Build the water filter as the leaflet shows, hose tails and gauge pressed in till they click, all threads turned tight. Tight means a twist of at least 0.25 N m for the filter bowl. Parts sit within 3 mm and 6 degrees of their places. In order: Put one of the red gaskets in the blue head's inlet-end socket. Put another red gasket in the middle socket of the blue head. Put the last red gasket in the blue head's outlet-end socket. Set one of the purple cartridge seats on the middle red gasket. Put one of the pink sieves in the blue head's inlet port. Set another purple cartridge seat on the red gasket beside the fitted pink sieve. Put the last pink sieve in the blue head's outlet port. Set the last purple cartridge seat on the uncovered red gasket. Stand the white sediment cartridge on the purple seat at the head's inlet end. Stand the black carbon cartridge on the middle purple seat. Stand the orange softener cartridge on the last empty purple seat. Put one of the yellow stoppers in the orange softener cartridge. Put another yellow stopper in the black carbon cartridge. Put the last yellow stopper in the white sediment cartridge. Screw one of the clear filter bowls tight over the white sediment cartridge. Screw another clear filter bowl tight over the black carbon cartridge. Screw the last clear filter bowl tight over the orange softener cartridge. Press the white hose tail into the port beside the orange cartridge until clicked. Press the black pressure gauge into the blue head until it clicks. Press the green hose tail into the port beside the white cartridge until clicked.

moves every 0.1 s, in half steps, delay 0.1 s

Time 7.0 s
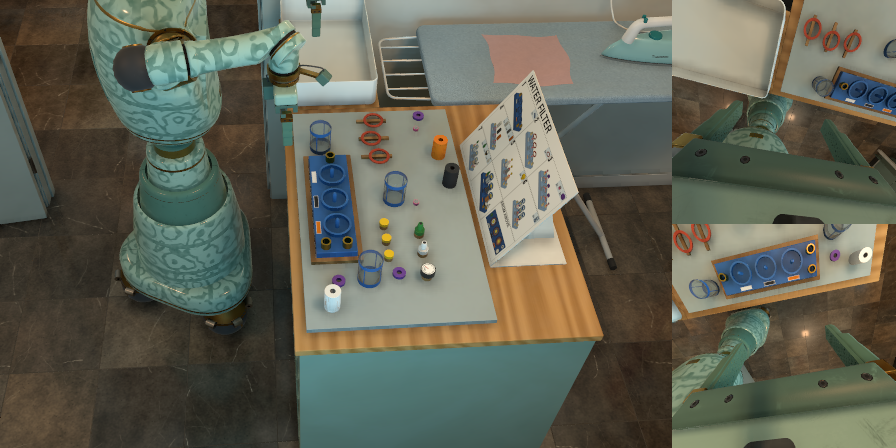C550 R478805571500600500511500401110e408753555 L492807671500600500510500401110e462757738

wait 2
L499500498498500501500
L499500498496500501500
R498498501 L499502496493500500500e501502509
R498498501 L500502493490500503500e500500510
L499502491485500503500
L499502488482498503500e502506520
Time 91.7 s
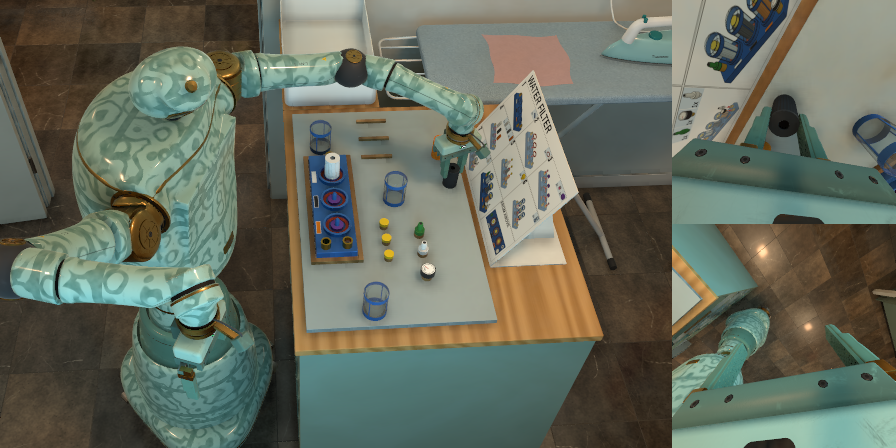C550 R451805420500600500472500404110e379753433 L584875605501600499409501460036e515807626

hold
L498476501
L498450501
L494418499
L485404496e494446526
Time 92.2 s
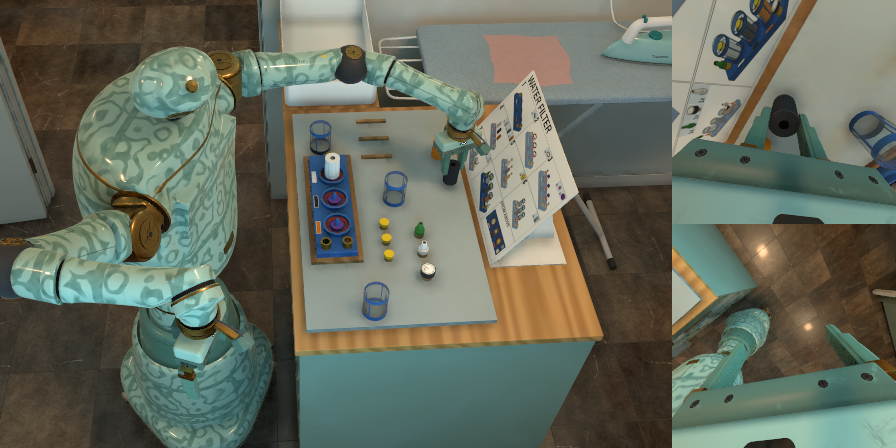C550 R451805420500600500472500404110e379753433 L584868605501600499409501460036e514802628

L462412488e486440542
L437434481
L410460473500500503500
L388484466
L372496461
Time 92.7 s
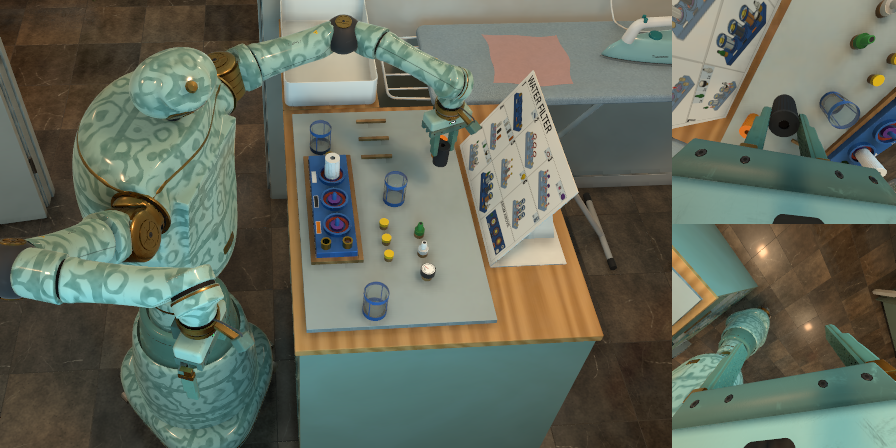C550 R450805420500600500472500404110e379753433 L568851600501600500408501460036e507791644

L365498458
L365498458
L365500458
L364500457
L368500459e489484508
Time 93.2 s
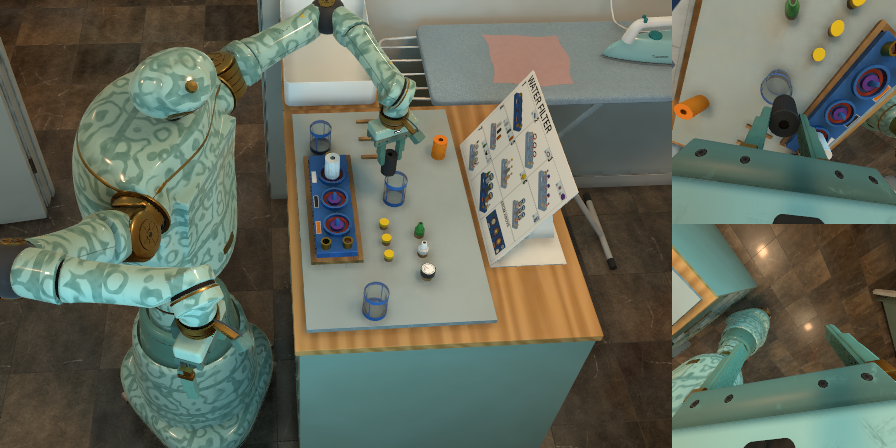C550 R451805420500600500472500404110e379753433 L534851590501600500408501460036e499788654

L384500464e496482501
L403504470498500504500e501490494
L432520480e506500491
L459536487
L481536494
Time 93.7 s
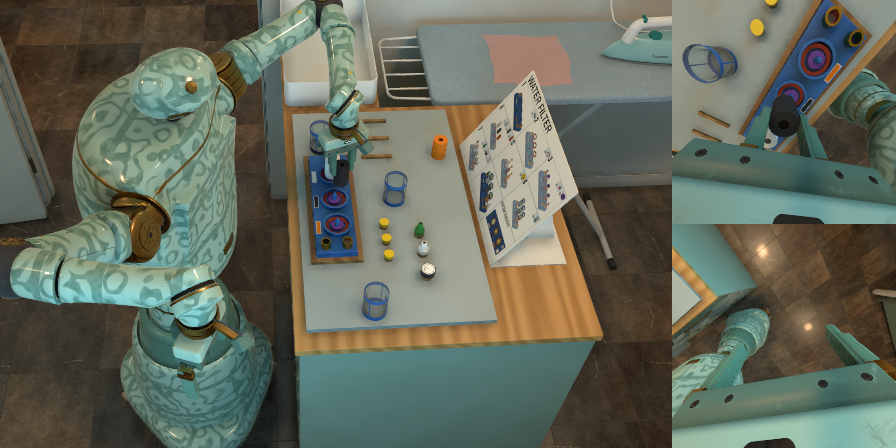C550 R450805420500600500472500404110e379753433 L509854583500600500408500460036e500787653

L493526497
L498516501
L500508500
hold
L500500500
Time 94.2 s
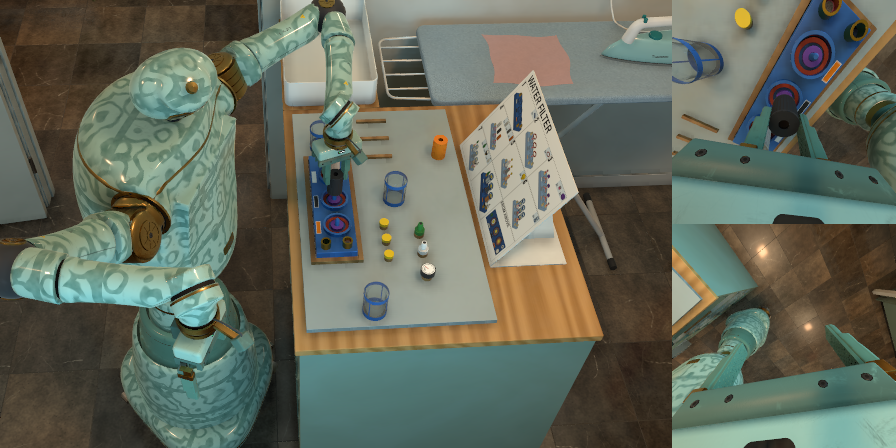C550 R451805420500600500472500404110e379753433 L507859582499600499408499460036e501789653

hold
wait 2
L498512501
L498524501
L500528503
L501524502
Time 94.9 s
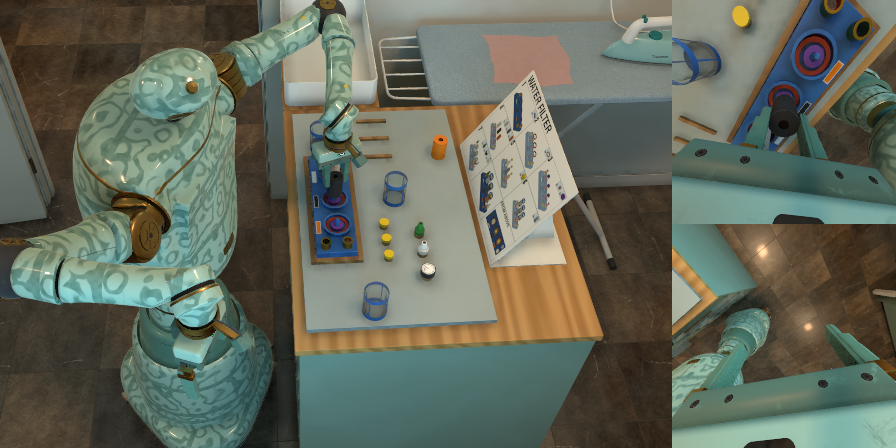C550 R451805420500600500472500404110e379753433 L507862582499600499409499460036e501791653

L500516500
L497508500
hold
L498500501500500500510
hold
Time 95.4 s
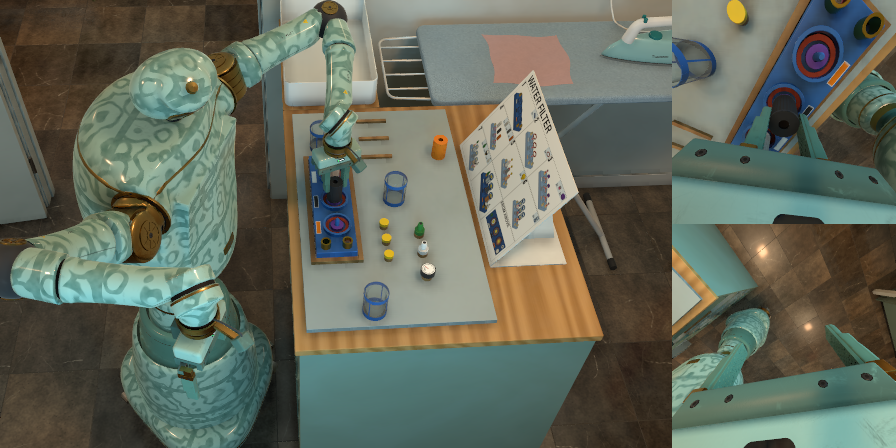C550 R451805420500600500472500404110e379753433 L507865582499600499409499460042e501792653

hold
hold
L500478500
L503456500
L509448506
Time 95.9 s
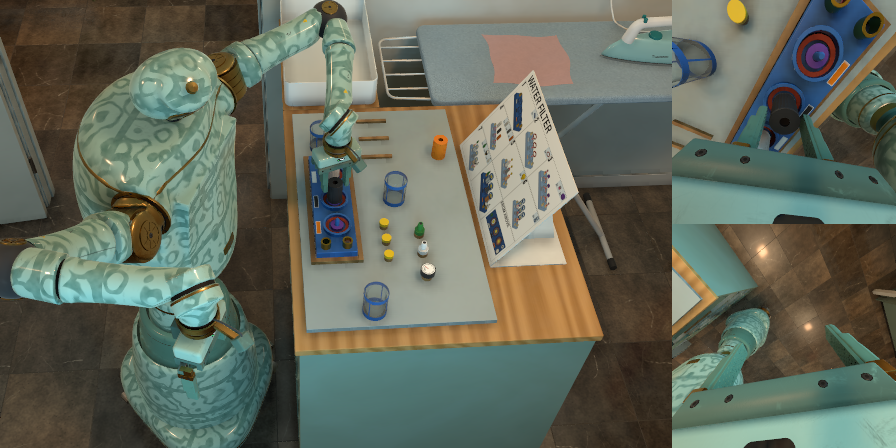C550 R451805420500600500472500404110e379753433 L508863582499600499409499460046e501790653

L523454515500500500507
L549476534
L573496551
L595508568502500499500
L608510576
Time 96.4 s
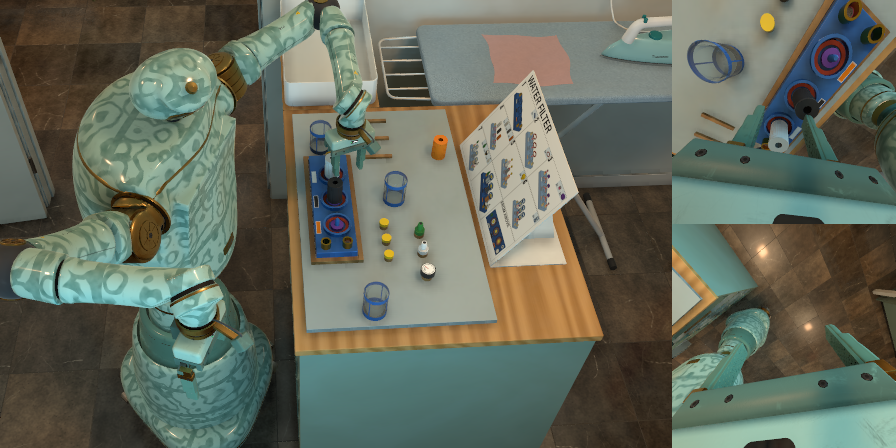C550 R451805420500600500472500404110e379753433 L520856590499600499408499460053e495791659

L610510579
L611510578
L613512580
L613512580
L611510578503500498500
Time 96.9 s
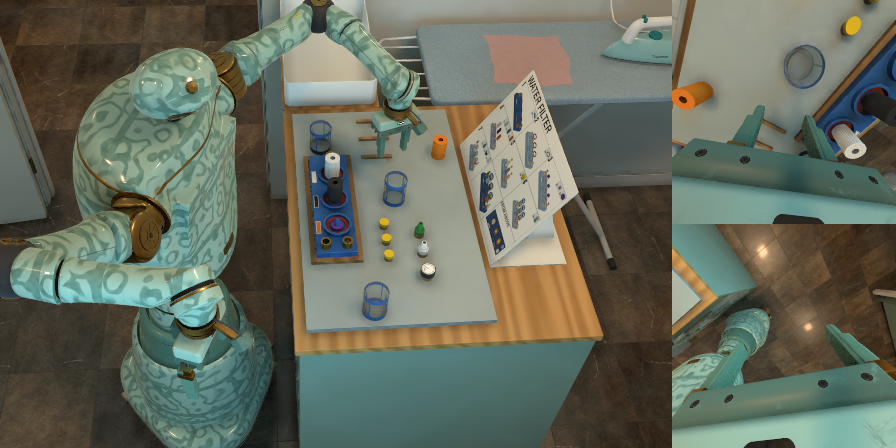C550 R451805420500600500472500404110e379753433 L549858611499600499408499460053e497795658

L610510576e536504457
L600508569
L587510561502500496500
L563522544
L542532529
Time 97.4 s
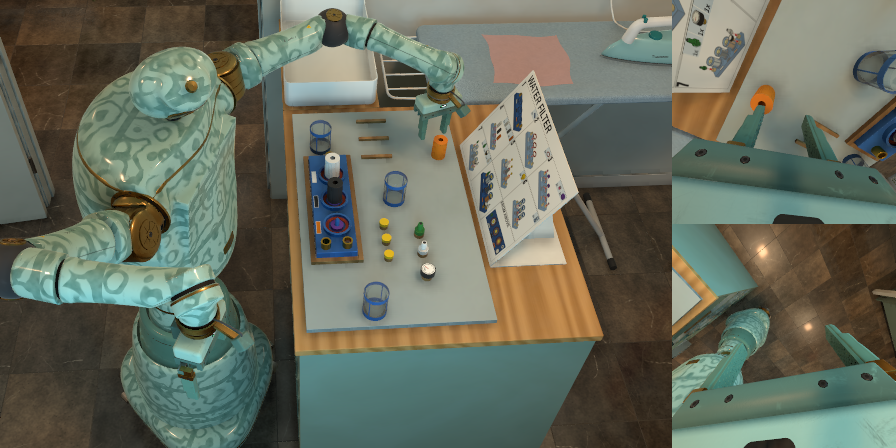C550 R451805420500600500472500404110e379753433 L575861628499600500408499460053e506798646

L520532515
L508524504
L502514499
L500508500
hold
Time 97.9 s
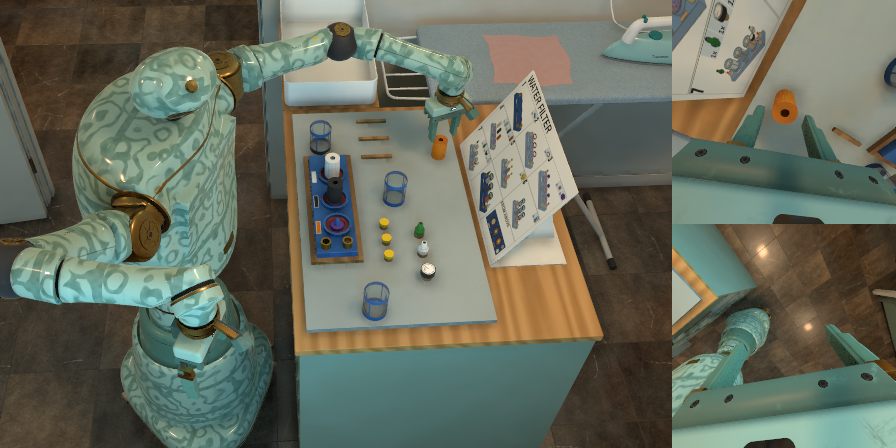C550 R451805420500600500472500404110e379753433 L579867631500600500408500460053e508801643

hold
hold
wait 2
L497514500
L496528498
L497532500
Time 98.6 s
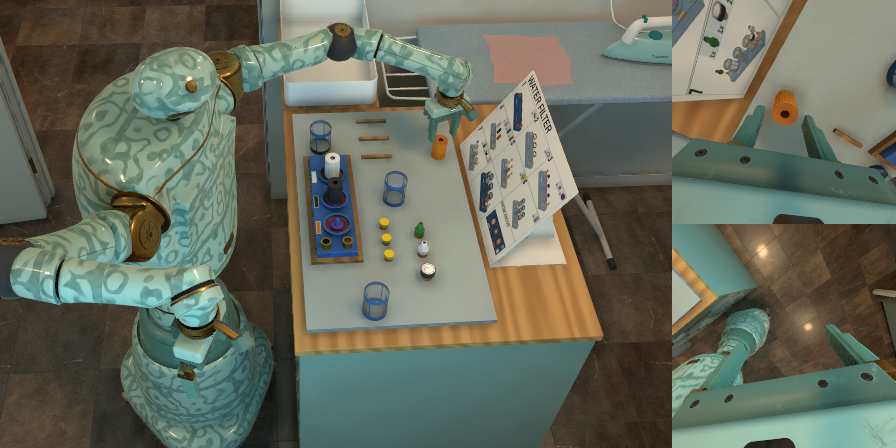C550 R451805420500600500472500404110e379753433 L579870631501600500409501460053e508803643

L500526500
L498518501
L498510501
hold
hold
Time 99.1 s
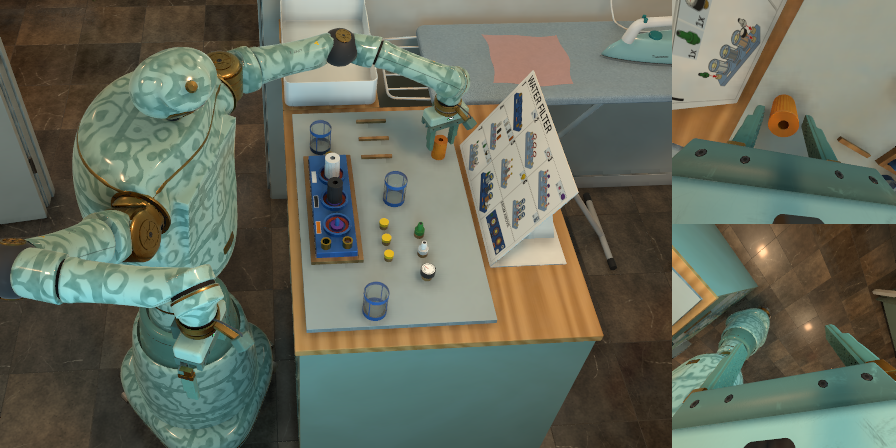C550 R451805420500600500472500404110e379753433 L579875631501600500408501460053e508805642

L499498498500500500479
hold
hold
hold
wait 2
L500478500
